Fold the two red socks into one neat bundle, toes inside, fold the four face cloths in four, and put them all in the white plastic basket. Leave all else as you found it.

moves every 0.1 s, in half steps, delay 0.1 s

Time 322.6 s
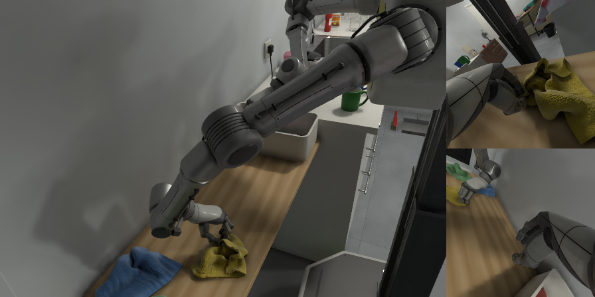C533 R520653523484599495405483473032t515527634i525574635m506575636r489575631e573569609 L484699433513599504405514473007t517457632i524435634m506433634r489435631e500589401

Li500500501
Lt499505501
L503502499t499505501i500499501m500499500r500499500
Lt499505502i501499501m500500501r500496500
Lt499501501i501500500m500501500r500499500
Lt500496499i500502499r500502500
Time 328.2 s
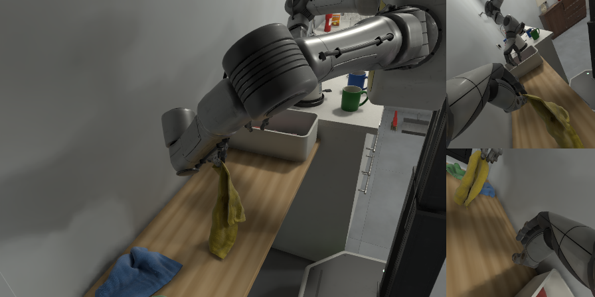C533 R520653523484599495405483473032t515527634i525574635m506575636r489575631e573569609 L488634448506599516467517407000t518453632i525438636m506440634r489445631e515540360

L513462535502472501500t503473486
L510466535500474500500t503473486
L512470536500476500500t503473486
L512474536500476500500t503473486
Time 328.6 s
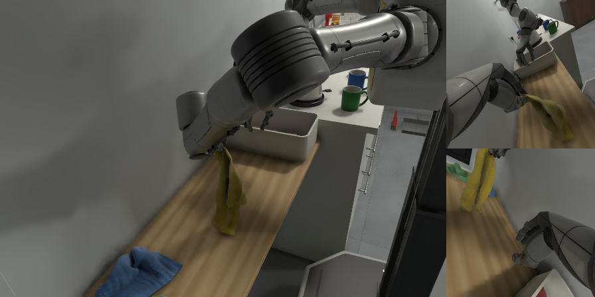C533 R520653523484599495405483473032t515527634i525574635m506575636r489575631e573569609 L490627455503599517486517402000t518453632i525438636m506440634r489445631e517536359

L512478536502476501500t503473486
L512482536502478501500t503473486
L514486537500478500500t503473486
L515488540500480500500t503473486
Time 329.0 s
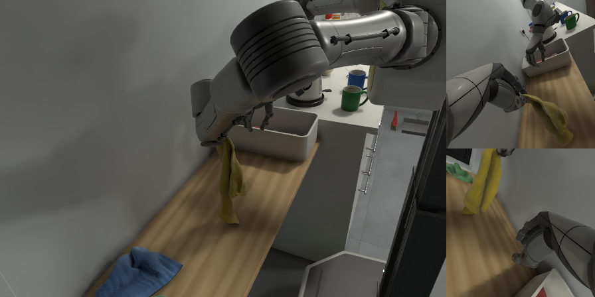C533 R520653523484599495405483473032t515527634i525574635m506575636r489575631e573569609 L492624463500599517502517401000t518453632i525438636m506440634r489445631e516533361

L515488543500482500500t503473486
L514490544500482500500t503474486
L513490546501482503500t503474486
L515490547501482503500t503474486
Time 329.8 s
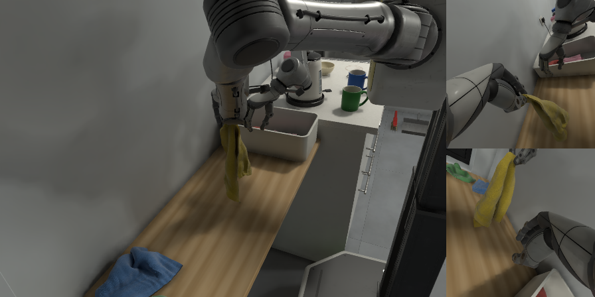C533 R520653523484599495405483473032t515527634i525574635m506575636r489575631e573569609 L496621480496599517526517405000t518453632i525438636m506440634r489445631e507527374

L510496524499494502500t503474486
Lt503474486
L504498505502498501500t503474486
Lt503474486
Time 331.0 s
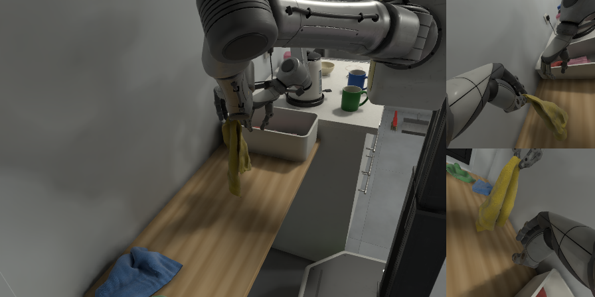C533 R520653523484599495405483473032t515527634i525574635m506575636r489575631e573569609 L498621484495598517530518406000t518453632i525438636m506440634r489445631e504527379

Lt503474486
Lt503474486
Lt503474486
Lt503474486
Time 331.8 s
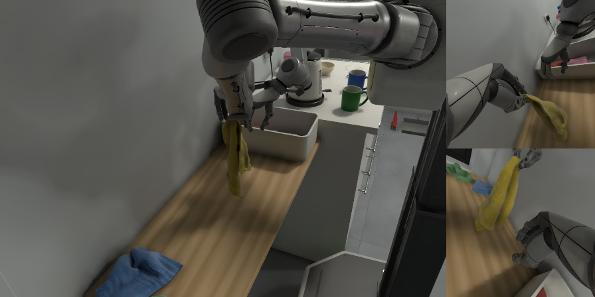C533 R520653523484599495405483473032t515527634i525574635m506575636r489575631e573569609 L498621484495598517530518406000t518453632i525438636m506440634r489445631e504527379

Lt503474486
Lt503474486
Lt503474486
Lt503474486
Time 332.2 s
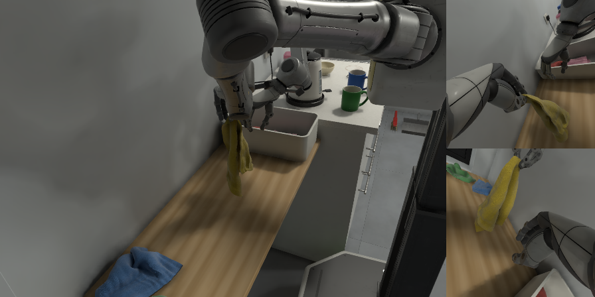C533 R520653523484599495405483473032t515527634i525574635m506575636r489575631e573569609 L498621484495598517530518406000t518453632i525438636m506440634r489445631e504527379

Lt503474486
Lt503474486
Lt503474486
Lt503474486
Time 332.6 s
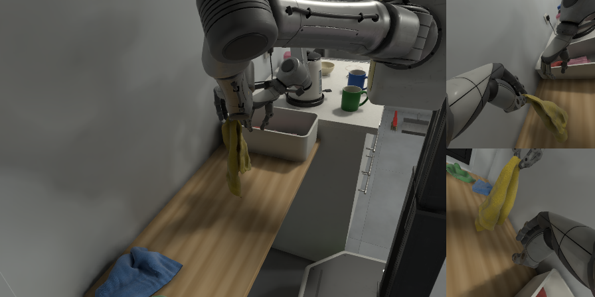C533 R520653523484599495405483473032t515527634i525574635m506575636r489575631e573569609 L498621484495598517530518406000t518453632i525438636m506440634r489445631e504527379

Lt503474486
Lt503474486
Lt503474486
Lt503474486
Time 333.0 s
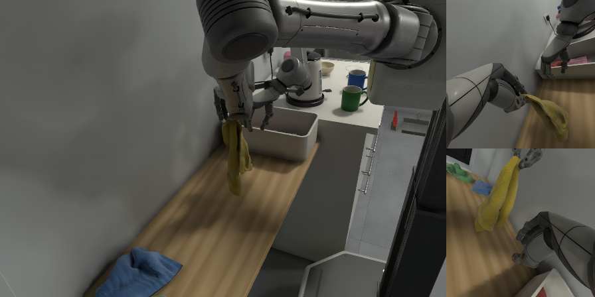C533 R520653523484599495405483473032t515527634i525574635m506575636r489575631e573569609 L498621484495598517530518406000t518453632i525438636m506440634r489445631e504527379

Lt503474486
Lt503474486
Lt503474486
Lt503474486
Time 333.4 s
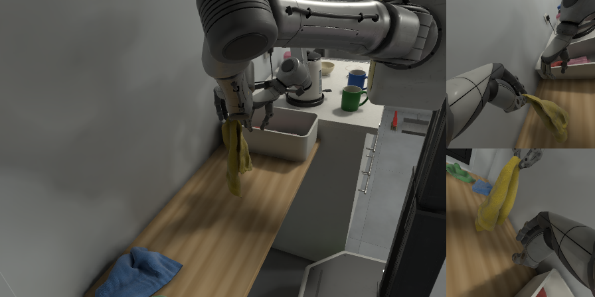C533 R520653523484599495405483473032t515527634i525574635m506575636r489575631e573569609 L498621484495598517530518406000t518453632i525438636m506440634r489445631e504527379

Lt503474486
Lt503474486
Lt503474486
Lt503474486
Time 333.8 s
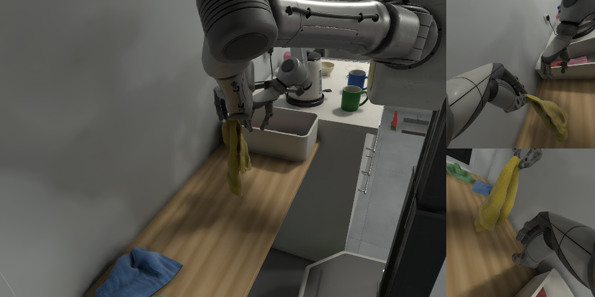C533 R520653523484599495405483473032t515527634i525574635m506575636r489575631e573569609 L498621484495598517530518406000t518453632i525438636m506440634r489445631e504527379

Lt503474486
Lt503474486
Lt503474486
Lt503474486
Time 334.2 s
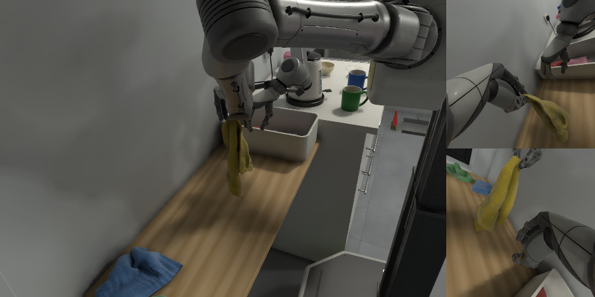C533 R520653523484599495405483473032t515527634i525574635m506575636r489575631e573569609 L498621484495598517530518406000t518453632i525438636m506440634r489445631e504527379

Lt503474486
Lt503474486
Lt503474486
Lt503474486
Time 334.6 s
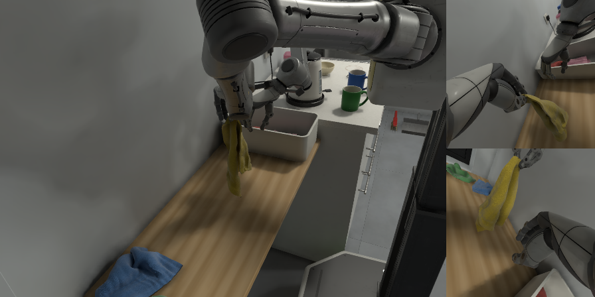C533 R520653523484599495405483473032t515527634i525574635m506575636r489575631e573569609 L498621484495598517530518406000t518453632i525438636m506440634r489445631e504527379

Lt503474486
Lt503474486
Lt503474486
Lt503474486
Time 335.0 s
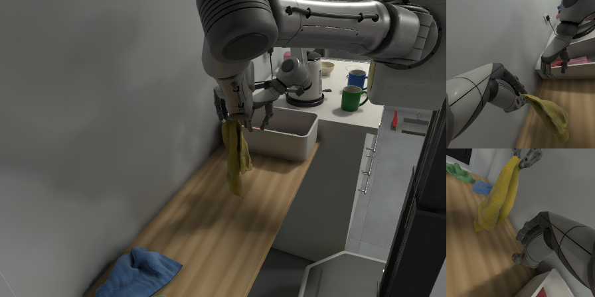C533 R520653523484599495405483473032t515527634i525574635m506575636r489575631e573569609 L498621484495598517530518406000t518453632i525438636m506440634r489445631e504527379

R501496503496500498500 L502496501t503474486
R498494504492500498500 L502492501t503474486
R494490506487498495500 L504488502t503474486
R492488507482498492500 L504486500t503474486
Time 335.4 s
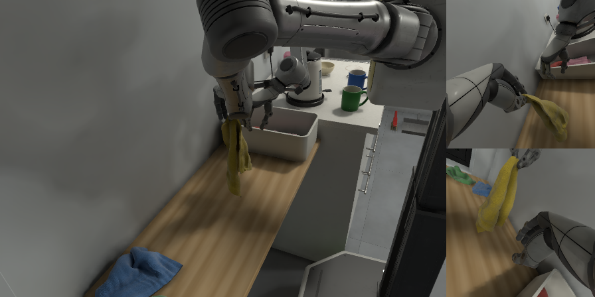C533 R520652523486599490405484473032t515527634i525574635m506575636r489575631e575568611 L497620484495598517530518406000t518453632i525438636m506440634r489445631e504526379

R490486506478498490500 L504482500t503474486
R487486507475498491500 L503480499t503474486
R485486506474498490500 L502480501t503474486
R484486505474500490500 L502480501t503474486
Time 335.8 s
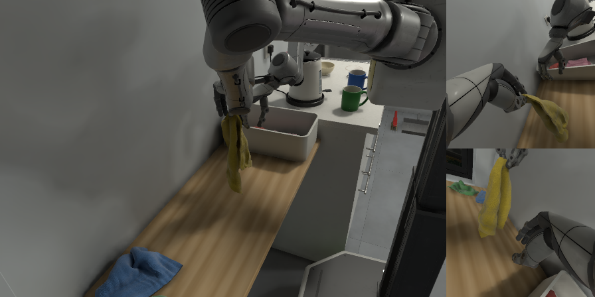C533 R517649524493596473404486475032t515527634i525574635m506575636r489575631e581567615 L497616484495598517530518406000t518453632i525438636m506440634r489445631e506523379

R485486503474500490500 L504480500t503474486
R485488503474500490500 L503480499t503474486
R484490500474498490500 L503480499t503474486
R484492500474500490500 L503480499t503474486
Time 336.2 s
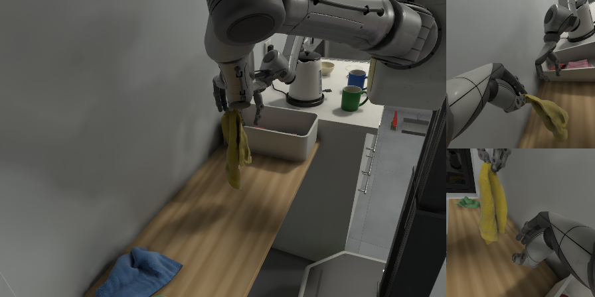C533 R513647524501590456404489476032t515527634i525574635m506575636r489575631e585569617 L498613484495598517530518406000t518453632i525438636m506440634r489445631e507520378

R483494502474500490500 L502480501t503474486
R484496500474500490500 L502480501t503474486
R482496499474500493500 L504480500t503474486
R481498497474502493500 L504482500t503474486
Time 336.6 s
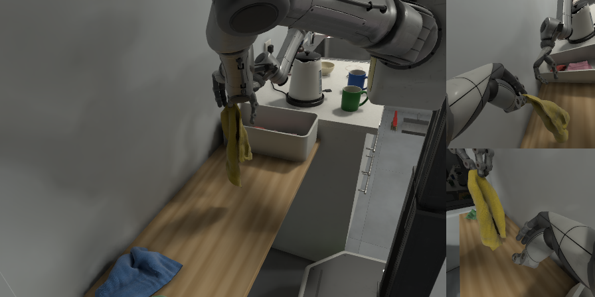C533 R509646523507579439403491478032t515527634i525574635m506575636r489575631e587574617 L498609484495598517530518406000t518453632i525438636m506440634r489445631e509516378

R482500495474502490500 L503482499t503474486
R482498492474502490500 L503482499t503474486
R478498490475502491500 L503480499t503474486
R478500486474502493500 L503480499t503474486
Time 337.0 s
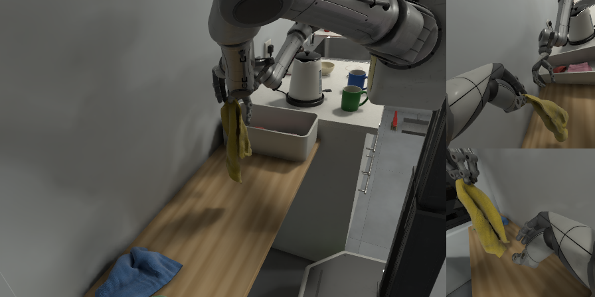C533 R505645521511566426402494480032t515527634i525574635m506575636r489575631e587580614 L498605484495598517530518406000t518453632i525438636m506440634r489445631e510513378

R479502484473502492500 L503482499t503474486
R478502481474502490500 L503482499t503474486
R477502480474502490500 L502482501t503474486
R477500480474502493500 L503482499t503474486
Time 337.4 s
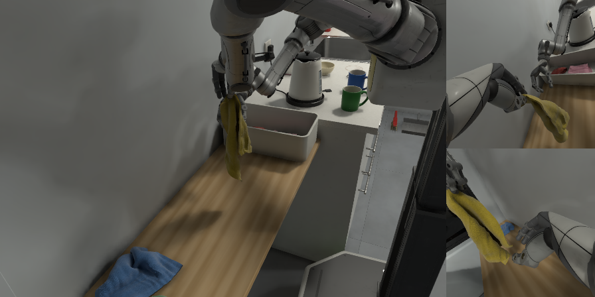C533 R500645517515549414402497482032t515527634i525574635m506575636r489575631e584588610 L497602484494598517530518406000t518453632i525438636m506440634r489445631e512510378

R478500479476502494500 L503484499t503474486
R481502480479502493500e485536469 L504484500t503474486
R485502482483502493500e488532473 L504486502t503474486
R489500487487502495500e489522478 L502490501t503474486
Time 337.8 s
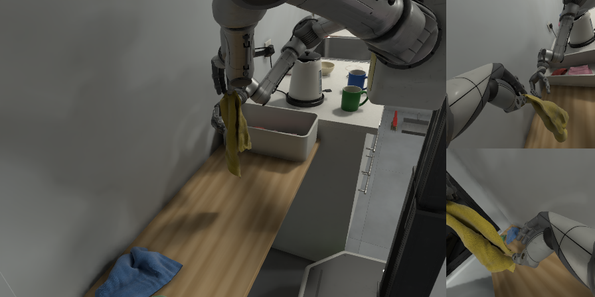C533 R495645513516534407401499483032t515527634i525574635m506575636r489575631e581595604 L498599484495598517530518406000t518453632i525438636m506440634r489445631e513507378

R495500493492502498500 Lt503474486
L503496499t503474486
Lt503474486
R504498500500500500500 Lt503474486
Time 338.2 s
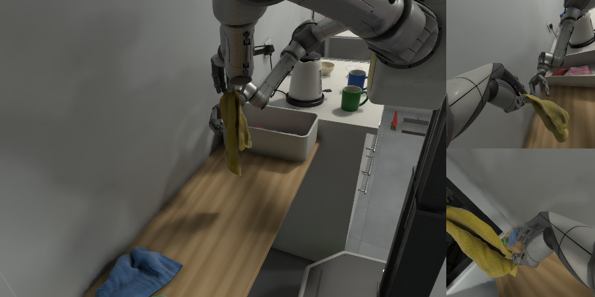C533 R494645512516531406401500484032t515527634i525574635m506575636r489575631e581597603 L497598484495598517530518406000t518453632i525438636m506440634r489445631e514507378

Lt503474486
R502498501 Lt503474486
Lt503474486
Lt503474486
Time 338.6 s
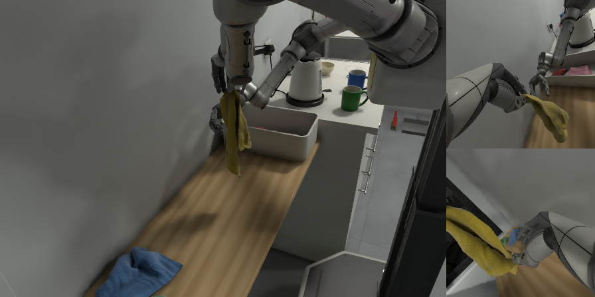C533 R494645512516531406401500484032t515527634i525574635m506575636r489575631e581596603 L497598484495598517530518406000t518453632i525438636m506440634r489445631e514507378

Lt503474486
Lt503474486
Lt503474486
Lt503474486
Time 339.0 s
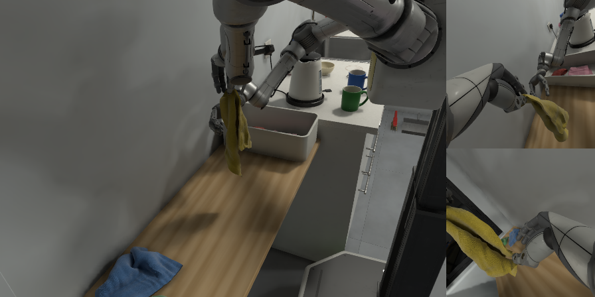C533 R494645512516531406401500483032t515527634i525574635m506575636r489575631e581596603 L497598484495598517530518406000t518453632i525438636m506440634r489445631e514507378

Lt503474486
Lt503474486
Lt503474486
Lt503474486
Lt503474486
R505498496 Lt503474486
R505500491 Lt503474486
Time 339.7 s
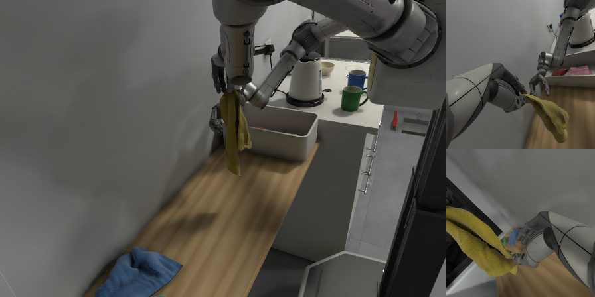C533 R494645512516531406401500484032t515527634i525574635m506575636r489575631e581597603 L497598484495598517530518406000t518453632i525438636m506440634r489445631e514507378

R506502485 Lt503474486
R506502481 Lt503474486
R508504477 Lt503474486
R509504475 Lt503474486
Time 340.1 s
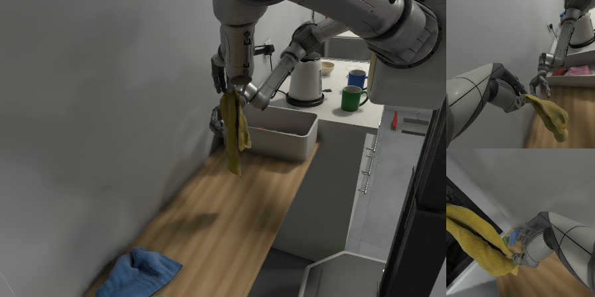C533 R495646508516531406401500483032t515527634i525574635m506575636r489575631e580599601 L497598484495598517530518406000t518453632i525438636m506440634r489445631e514507378

R507504474 Lt503474486
R507504474 Lt503474486
R507506474 Lt503474486
R508504473 Lt503474486
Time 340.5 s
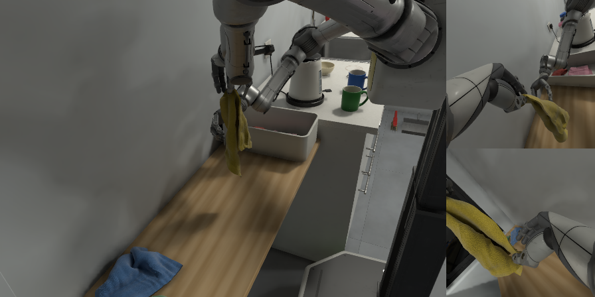C533 R496647503516531406401500484032t515527634i525574635m506575636r489575631e580602599 L497598484495598517530518406000t518453632i525438636m506440634r489445631e514507378

R509504475 Lt503474486
R507504479 Lt503474486
R507502483 Lt503474486
R505502487 Lt503474486
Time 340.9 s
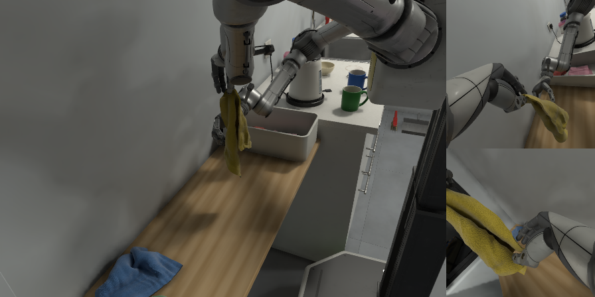C533 R497648498516531406401500483032t515527634i525574635m506575636r489575631e580604597 L497598484495598517530518406000t518453632i525438636m506440634r489445631e514507378

R504500493 Lt503474486
Lt503474486
Lt503474486
Lt503474486
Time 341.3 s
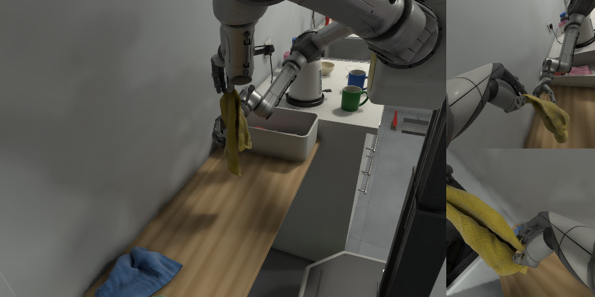C533 R497649496516531406401500483032t515527634i525574635m506575636r489575631e580605597 L497598484495598517530518406000t518453632i525438636m506440634r489445631e514507378

Lt503474486
Lt503474486
Lt503474486
Lt503474486
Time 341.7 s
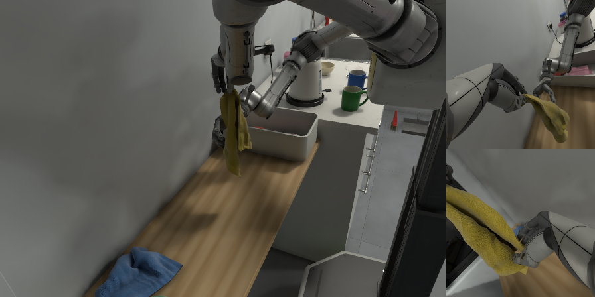C533 R497649497516531406401500483032t515527634i525574635m506575636r489575631e580605597 L497598484495598517530518406000t518453632i525438636m506440634r489445631e514507378

Lt503474486
Lt503474486
Lt503474486
Lt503474486
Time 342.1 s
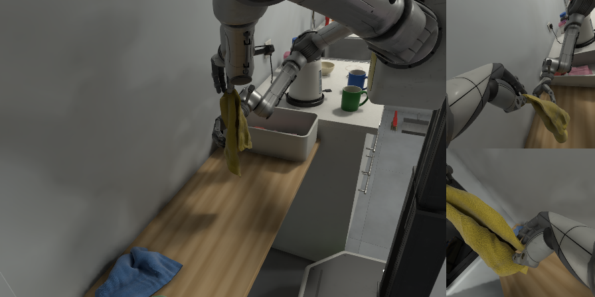C533 R497649497516531406401500484032t515527634i525574635m506575636r489575631e580605597 L497598484495598517530518406000t518453632i525438636m506440634r489445631e513507378

Lt503474486
Lt503474486
Lt503474486
Lt503474486
Lt503474486
Rt500502500m500498500r500499500 Lt503474486
Rm500499500r500496500 Lt503474486
R504498500t501508498i500497499m500498499r500494500 Lt503474486
Rt500501500i500498500m500499500r500499500 Lt503474486
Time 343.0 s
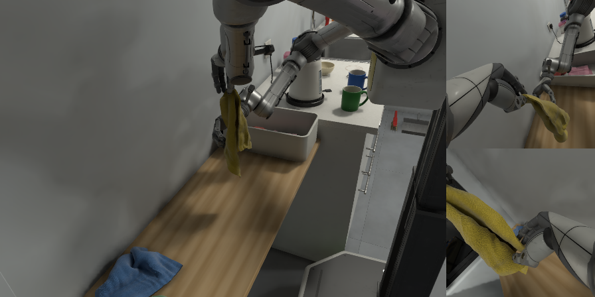C533 R497649497516531406401500484029t515528634i525574635m506573636r489573631e580605597 L497598484495598517530518406000t518453632i525438636m506440634r489445631e513507378

Rt500503499i500499500r500498500 Lt503474486
Rt499497501i500502501 Lt503474486
Rt500501501i500498501m500497500 Lt503474486
Rt500502500i500499500m500498500r500498500 Lt503474486
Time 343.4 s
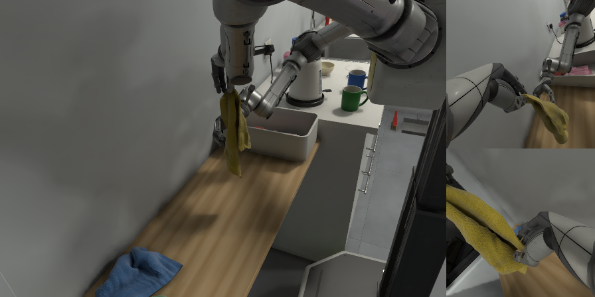C533 R497649497516531406401500484026t515531634i525574635m506572636r489570631e580605597 L497598484495598517530518406000t518453632i525438636m506440634r489445631e513507378

Rt501513497i499492498m500495499r500497500 Lt503474486
Rt500502500i500497500m500498500r500499500 Lt503474486
Rt500499500i501500500m500499500r500498500 Lt503474486
Rt500506498i500496499m500498499r500497500 Lt503474486
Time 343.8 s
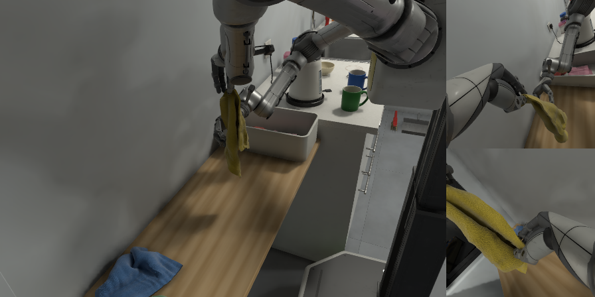C533 R497649497516531406401500484017t516535634i525569635m506568635r489568631e580605597 L497598484495598517530518406000t518453632i525438636m506440634r489445631e514507378

Rt502519494i499489497m500494498r500496500 Lt503474486
Rt499497501i500501500m501500500r500501500 Lt503474486
Rt498492503i500502502m500500501r500502500 Lt503474486
Rt499498501i500500501m500500501r500499500 Lt503474486
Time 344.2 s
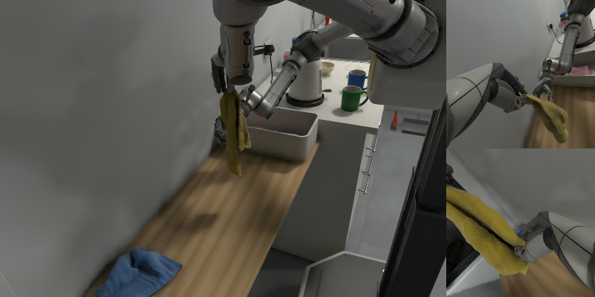C533 R497649497516531406401500484012t517538633i525567635m507567635r489567631e580605597 L497598484495598517530518406000t518453632i525438636m506440634r489445631e514507378

Rt501514495i499492497m500496498r500496500 Lt503474486
R504498500t503526490i498485495m500492497r500495500 Lt503474486
Rt503526488i498485494m500491497r500496500 Lt503474486
Rt502523489 Lt503474486
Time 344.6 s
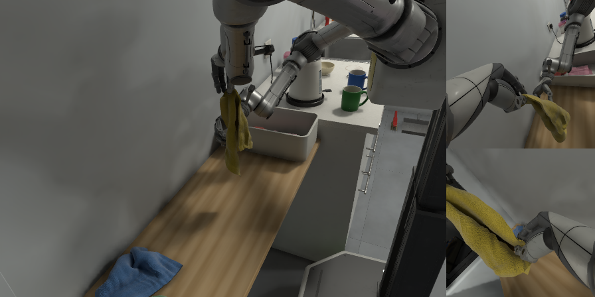C533 R497649496516531406401500484000t518546631i524562634m507562633r489562631e580605597 L497598484495598517530518406000t518453632i525438636m506440634r489445631e513507378

Rt502523489 Lt503474486
Rt502524488i498485494m499494497r500498500 Lt503474486
R504498502t502524488i498484494m499493497 Lt503474486
Rt502524488 Lt503474486
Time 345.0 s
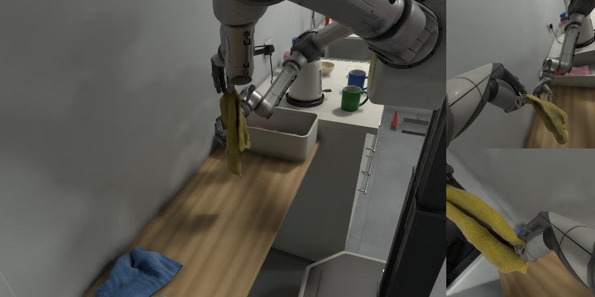C533 R497649497516531406401500484000t518546631i524562634m506561634r489560631e580605597 L497598484495598517530518406000t518453632i525438636m506440634r489445631e513507378

Rt502524488 Lt503474486
Rt502525488i498483493m500493497r500499500 Lt503474486
Rt502525488 Lt503474486
Rt502525488m500492497 Lt503474486
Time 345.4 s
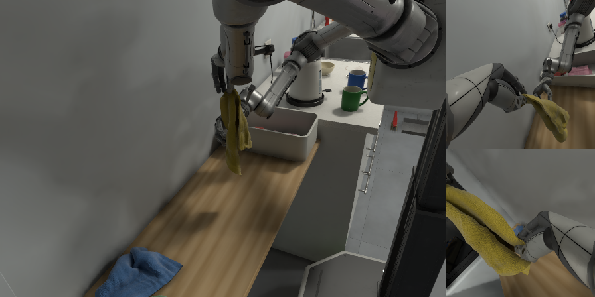C533 R497649497516531406401500484000t518547632i524562635m506561634r489559631e580605597 L497598484495598517530518406000t518453632i525438636m506440634r489445631e513507378

Rt502525488r500499500 Lt503474486
Rt502525488 Lt503474486
Rt502525487 Lt503474486
Rt502525487i497482493m499491496 Lt503474486
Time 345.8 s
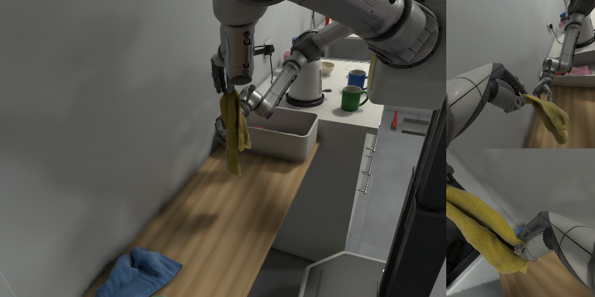C533 R497649497516531406401500484000t518547632i524563635m507561635r489558631e580605597 L497598484495598517530518406000t518453632i525438636m506440634r489445631e514507378

Rt502525487 Lt503474486
Rt503525487i498482493 Lt503474486
Rt503525487r500499500 Lt503474486
Rt503526487 Lt503474486
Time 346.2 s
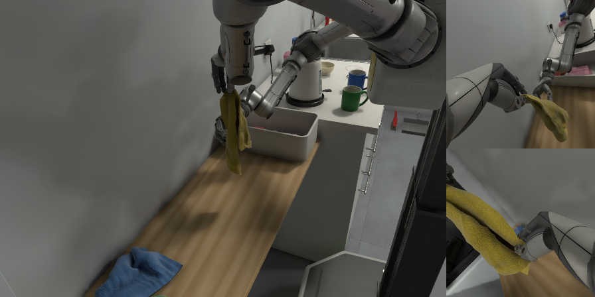C533 R497649497516531406401500484000t518547632i525562635m506560634r489557631e580605597 L497598484495598517530518406000t518453632i525438636m506440634r489445631e514507378

Rt503525487 Lt503474486
Rt503525488i497482493 Lt503474486
Rt503525487 Lt503474486
Rt503525487 Lt503474486
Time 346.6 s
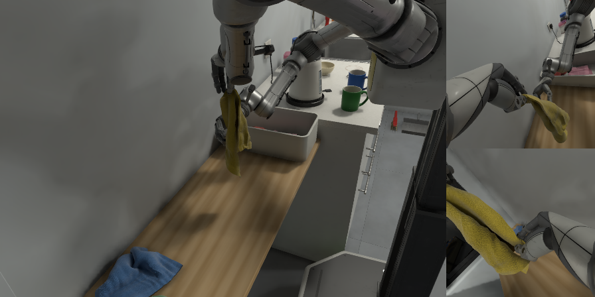C533 R497649497516531406401500484000t518548632i527561635m506560634r489557631e580605597 L497598484495598517530518406000t518453632i525438636m506440634r489445631e514507378

Rt503526487m500491496r500499500 Lt503474486
Rt503526487 Lt503474486
Rt503526487 Lt503474486
Rt503526487 Lt503474486
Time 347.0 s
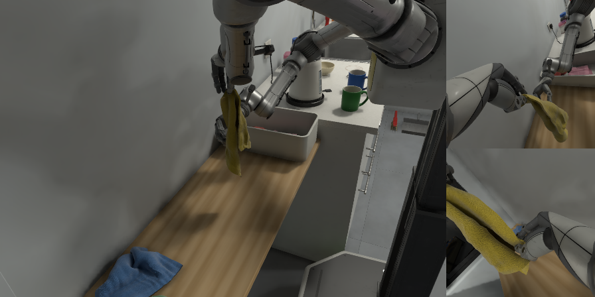C533 R497649497516531406401500484000t518548632i527561635m506560634r489556631e580605597 L497598484495598517530518406000t518453632i525438636m506440634r489445631e514507378

Rt503526487i495482492 Lt503474486
Rt503526487 Lt503474486
Rt503526487 Lt503474486
Rt503526487r500499500 Lt503474486
Rt503526486 Lt503474486
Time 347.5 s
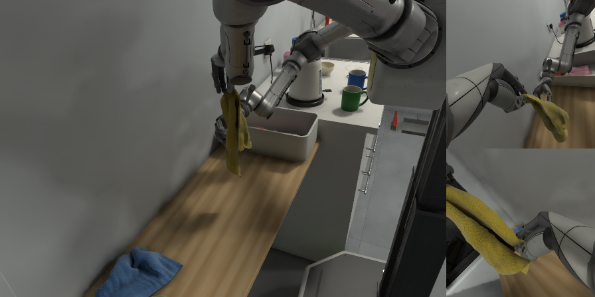C533 R497649497516531406401500484000t518548632i528560635m506560634r489556631e580605597 L497598484495598517530518406000t518453632i525438636m506440634r489445631e514507378

Rt503526486 Lt503474486
Rt503526486 Lt503474486
R505496503504500502500t503526486 L501500498500502500500t503474486
R505494507506500501500t503526486 L497502496497504501500t503474486
R505490512511502501500t503526486 L495504493497506501500t503474486
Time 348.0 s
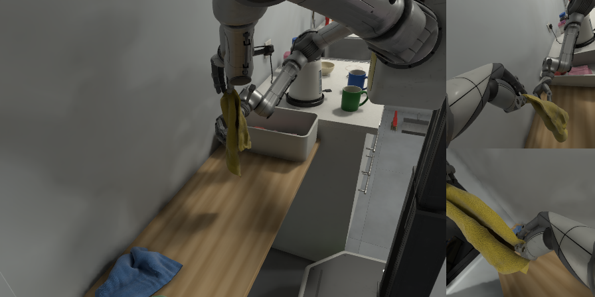C533 R498648497515532407401500484000t518548632i528560635m506560634r489555631e581605597 L497599483495598517529517406000t518453632i525438636m506440634r489445631e514507378

R504486514517504502500t503526486 L493506492499510502500t503474486
R504484518520504504500t503526486 L491510491499512502500t503474486
R506484519520504504500t503526486 L488512489498512504500t503474487
R505484521521504503500t503526486 L487512491496514503500t503474487
